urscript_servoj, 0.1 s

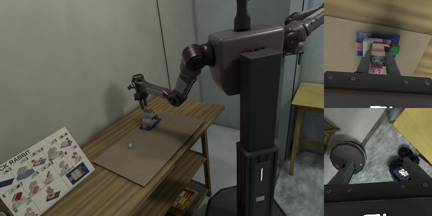R joints 0 113 -14 107 -70 18 108, 368 -491 298, 0 0 -100, 0 -100 0, 110. L joints 27 13 41 72 -38 -104 -135, 499 506 152, 0 0 -100, 77 -64 0, 30. Torso joints 856. Base. Camera -956 487 864, 89 -6 -46, -15 -98 -15
servoj([-0.0028, 1.9669, -0.2432, 1.8738, -1.2172, 0.3073, 1.8823]) # right
rq_move(0) # right
servoj([0.4779, 0.2330, 0.7132, 1.2587, -0.6558, -1.8104, -2.3609]) # left
rq_move(184) # left
set_torso([0.856])
set_base([0.000, 0.000, 0.0000])

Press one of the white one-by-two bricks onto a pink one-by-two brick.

servoj([0.0023, 1.9681, -0.2470, 1.8746, -1.2176, 0.3086, 1.8813]) # right
servoj([0.4788, 0.2265, 0.7194, 1.2659, -0.6579, -1.8199, -2.3623]) # left
rq_move(159) # left
set_base([0.000, 0.000, -0.0004])
